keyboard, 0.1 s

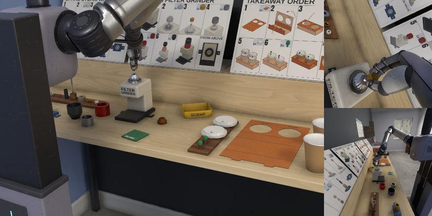R -126 411 1561, 0 100 0, 0 0 100, 11, tips 13 27 104, 20 50 106, 5 50 105, -8 36 47. Base. Camera 603, -2 35 94, 100 5 0

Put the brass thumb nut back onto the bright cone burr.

> f2 x11
